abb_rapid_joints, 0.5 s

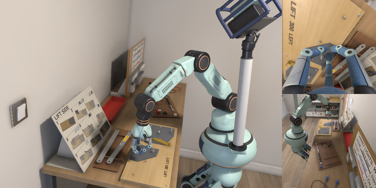R joints -46 36 82 -8 56 54, 386 413 90, 0 -1 -100, 100 -7 0, 12, tips 0 -14 147, 12 7 147, -12 7 147. Torso joints 268. Base. Camera 247 1396 784, 15 -91 -38, -98 -20 9
MoveAbsJ [-46.3,36.3,82.3,-7.6,56.2,54.1], vmax, fine, tool0;
g_MoveTo 12.1;
Set_thumb [0.0,-14.1,146.9];
Set_index [12.0,6.6,146.6];
Set_middle [-12.4,7.3,146.9];
Set_torso [267.9];
Set_base [0.0,0.0,0.0];

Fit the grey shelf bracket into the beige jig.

MoveAbsJ [-41.0,30.7,93.4,-7.1,49.9,51.4], vmax, fine, tool0;
g_MoveTo 32.0;
Set_thumb [0.0,-24.1,146.9];
Set_index [20.9,11.9,146.6];
Set_middle [-20.4,12.3,146.9];
Set_base [-0.1,0.0,0.0];
